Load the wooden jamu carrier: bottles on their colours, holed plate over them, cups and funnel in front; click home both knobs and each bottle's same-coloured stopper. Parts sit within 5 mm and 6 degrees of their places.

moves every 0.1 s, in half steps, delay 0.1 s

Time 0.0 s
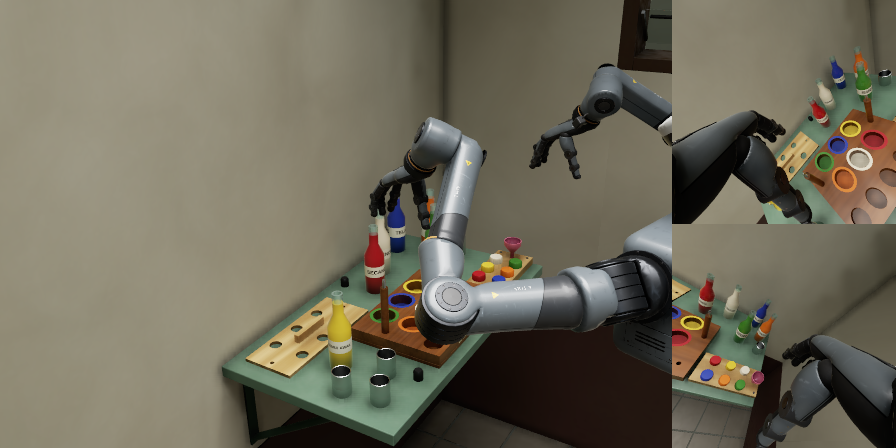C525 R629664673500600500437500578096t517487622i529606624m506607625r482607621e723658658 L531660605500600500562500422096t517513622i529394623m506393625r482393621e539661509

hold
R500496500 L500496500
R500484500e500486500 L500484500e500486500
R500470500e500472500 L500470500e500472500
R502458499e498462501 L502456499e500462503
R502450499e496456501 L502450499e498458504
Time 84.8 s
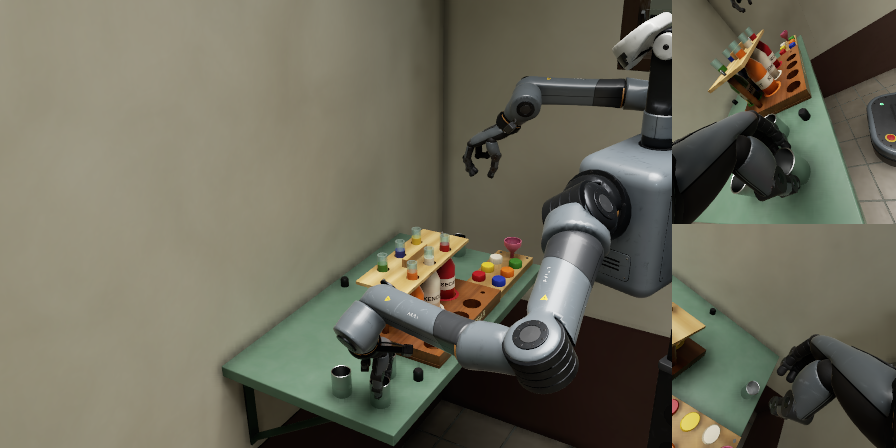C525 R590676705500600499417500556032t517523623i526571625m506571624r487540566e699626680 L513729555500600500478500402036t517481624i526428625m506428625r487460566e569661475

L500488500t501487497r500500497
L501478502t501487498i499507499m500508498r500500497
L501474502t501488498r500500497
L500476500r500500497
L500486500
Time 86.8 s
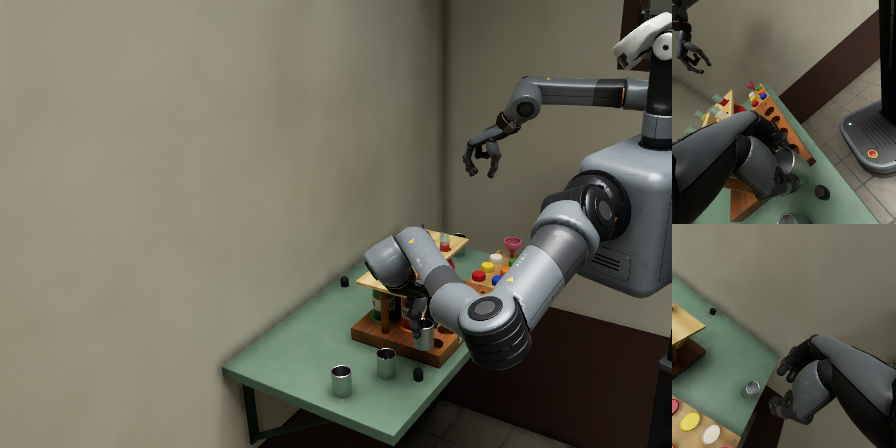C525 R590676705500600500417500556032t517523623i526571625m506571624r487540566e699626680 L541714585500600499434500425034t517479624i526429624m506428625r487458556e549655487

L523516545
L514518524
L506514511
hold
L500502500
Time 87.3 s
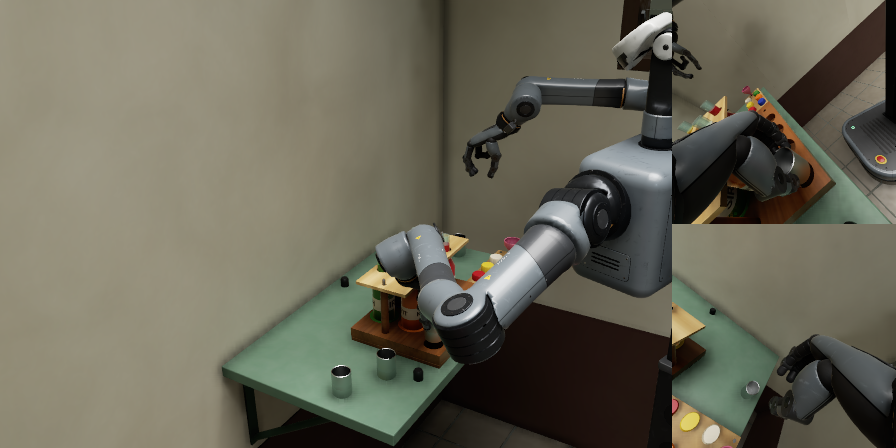C525 R590676705500600499417500556032t517523623i526571625m506571624r487540566e699626680 L545717593501600500432500426034t517479624i526429624m506428625r487458556e546658492

L500502500
hold
hold
hold
L497504500
L497510500
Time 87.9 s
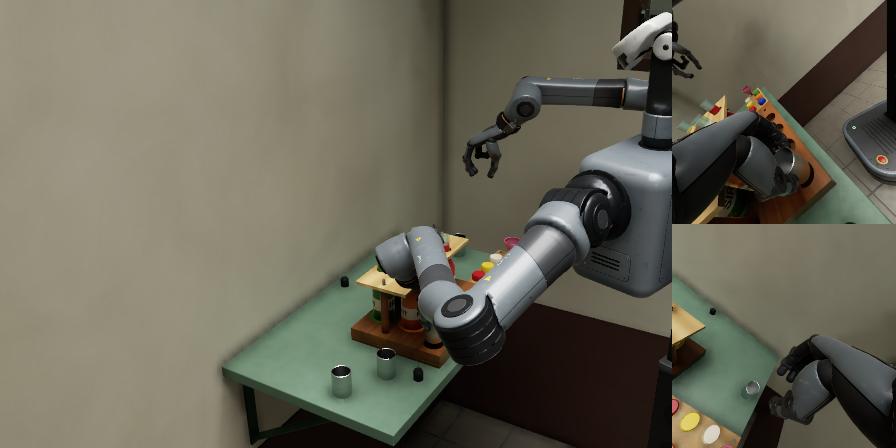C525 R590676705500600499417500556032t517523623i526571625m506571624r487540566e699626680 L545718593501600500433501426034t517479624i526429624m506428625r487458556e546659492

L498514501501500502500
L500514500
L502514499
L500514500
L501514502
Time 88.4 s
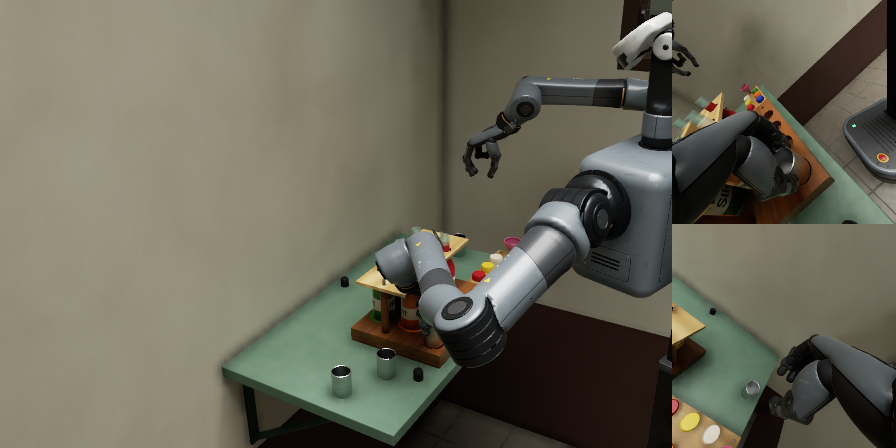C525 R590676705500600499417500556032t517523623i526571625m506571624r487540566e699626680 L545721593500600500433501426034t517479624i526429624m506428625r487458556e546660492

L500512500
L500506500
hold
hold
L500506500
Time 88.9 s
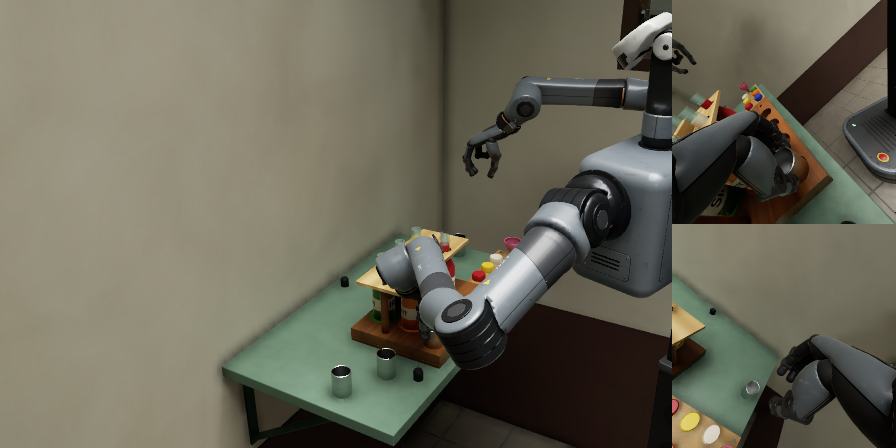C525 R590676705500600499417500556032t517523623i526571625m506571624r487540566e699626680 L545724594500600501433501426034t517479624i526429624m506428625r487458556e546661492

L500514500
L500516500
L500514500
L500508500
hold
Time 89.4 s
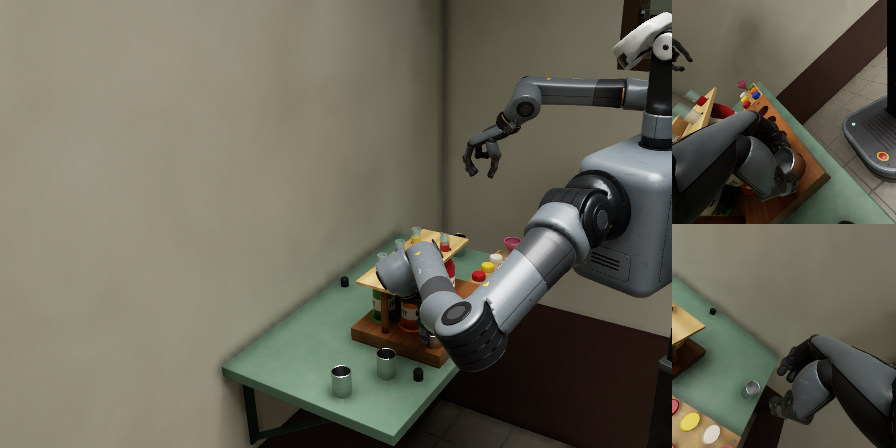C525 R590676705500600499417500556032t517523623i526571625m506571624r487540566e699626680 L545727594500600501433501426034t517479624i526429624m506428625r487458556e547663493

L502502499
hold
Lt500490498i500504499m500505498
L500504500t500497500i500501500m500502500
Lt500501500i500499500m500499500
Lt500501500i500499500m500499500
Lt500502500i500498500m500498500
L499500498t500502500i500497500m500497500
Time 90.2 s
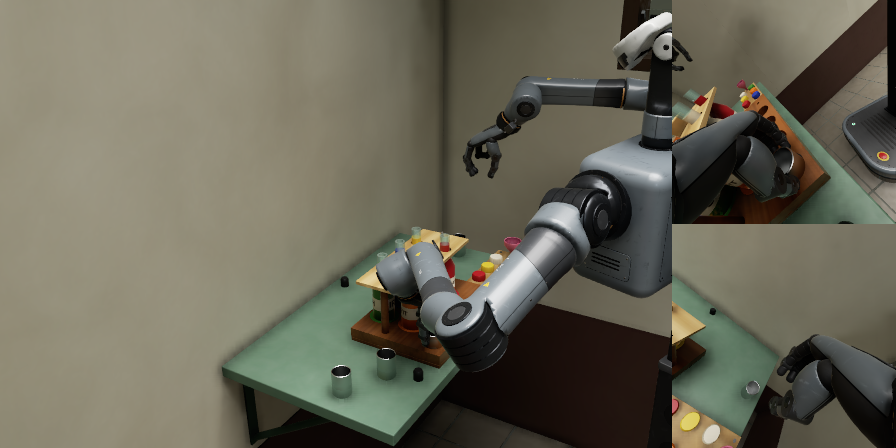C525 R590676705500600499417500556032t517523623i526571625m506571624r487540566e699626680 L545727594500600501433501426038t516481624i526427624m506427625r487458556e547663493

L500496497t501505500i501494500m500493500r500501502
L502486499t501508500i501491500m500491500r500501505
L502474499r500502506
L496456488500506500500t500504500r500501506
L488442471500514500500r500501505
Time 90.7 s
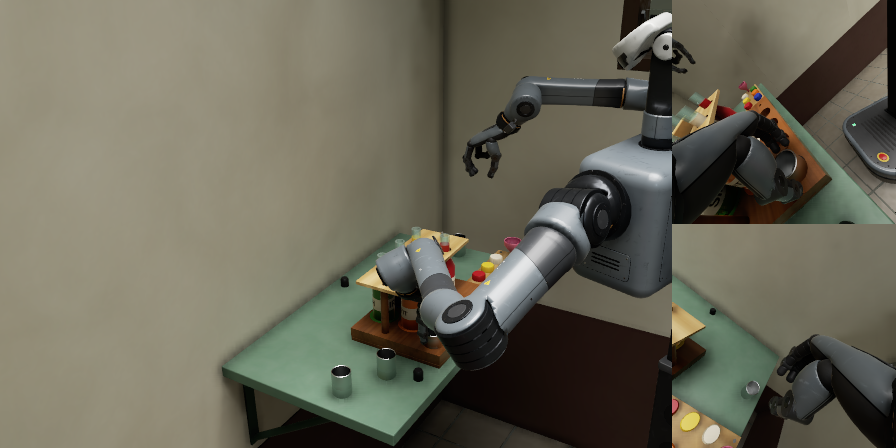C525 R590676705500600499417500556032t517523623i526571625m506571624r487540566e699626680 L545723593500600501432501426055t517489624i527418625m506418625r487460562e547661492

L469444451500522500500r500500504
L449458436499528498500
L430480438499532498500
L419500452500532500500
L415518473500528500500
